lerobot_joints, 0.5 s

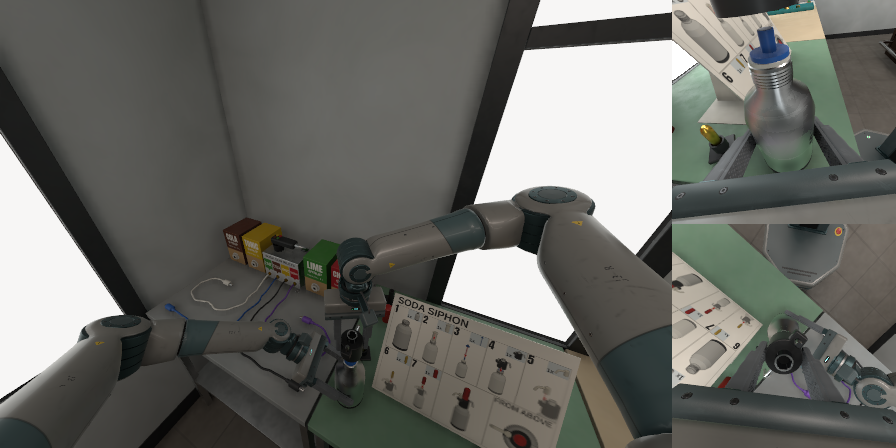R joints 99 24 -107 119 -89 75 -88, 490 -60 244, 0 0 -100, -2 100 0, 55. L joints 65 28 -107 88 -37 33 -96, 488 -65 59, -27 -82 -50, -95 31 0, 85. Torso joints 823. Base. Camera 148 -4 775, 87 -4 -49, -5 -100 0
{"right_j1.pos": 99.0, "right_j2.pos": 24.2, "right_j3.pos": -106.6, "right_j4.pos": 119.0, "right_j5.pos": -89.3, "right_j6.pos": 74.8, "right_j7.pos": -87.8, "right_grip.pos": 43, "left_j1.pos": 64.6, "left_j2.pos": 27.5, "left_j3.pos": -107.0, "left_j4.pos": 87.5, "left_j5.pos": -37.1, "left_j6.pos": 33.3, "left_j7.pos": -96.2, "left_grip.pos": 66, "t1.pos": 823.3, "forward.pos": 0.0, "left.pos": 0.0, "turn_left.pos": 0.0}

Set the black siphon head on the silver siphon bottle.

{"right_j1.pos": 95.6, "right_j2.pos": 23.7, "right_j3.pos": -108.5, "right_j4.pos": 118.3, "right_j5.pos": -93.6, "right_j6.pos": 73.2, "right_j7.pos": -87.0, "right_grip.pos": 35, "left_j1.pos": 64.7, "left_j2.pos": 27.6, "left_j3.pos": -107.1, "left_j4.pos": 87.6, "left_j5.pos": -37.2, "left_j6.pos": 33.3, "left_j7.pos": -96.3, "left_grip.pos": 58, "t1.pos": 823.3, "forward.pos": 0.0, "left.pos": 0.1, "turn_left.pos": 0.0}
